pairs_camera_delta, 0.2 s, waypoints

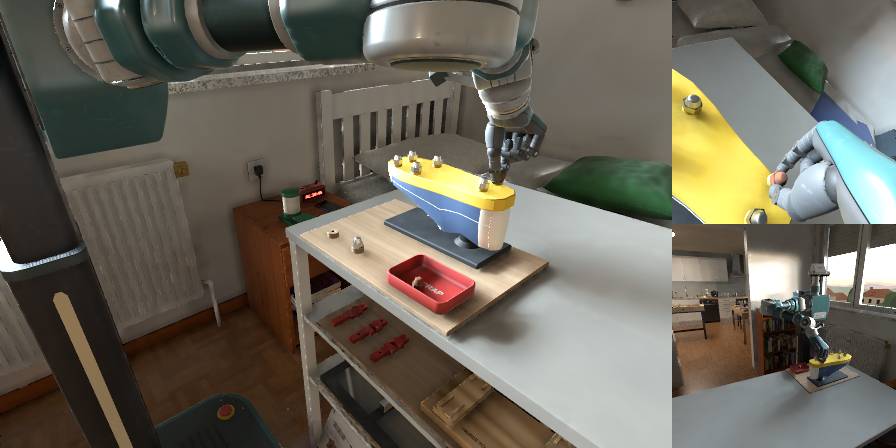R 288 -89 677, 4 89 45, 69 -35 64, 4, tips 15 33 124, 16 60 126, 7 45 63, -10 42 57, -22 42 51. Base. Camera 397, -4 -89 -45

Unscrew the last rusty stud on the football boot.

position x=+0 y=+0 z=+0 rotation rx=-0.2 ry=-15.0 rz=-6.8 grip=-4 thumb thumb_x=+1 thumb_y=+15 thumb_z=-4 index index_x=+3 index_y=-19 index_z=-7 middle middle_x=+0 middle_y=+0 middle_z=+0 ring ring_x=+0 ring_y=+0 ring_z=+0 little little_x=+0 little_y=+0 little_z=+0 | base forward=+0 left=+0 turn_left=+0.0
